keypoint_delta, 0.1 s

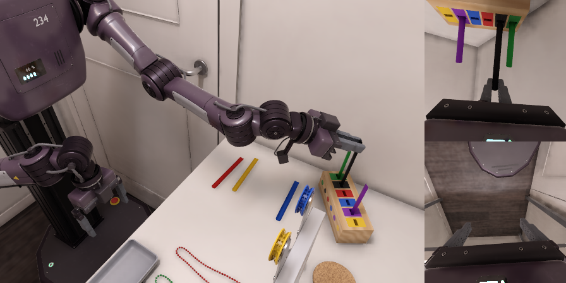R -284 672 472, 13 99 -8, 50 0 87, 110. L 321 462 509, 94 34 0, 0 0 100, 12. Camera 663, -1 66 75, 100 1 0

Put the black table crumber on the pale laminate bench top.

R500500500 L500485500500500488501500512
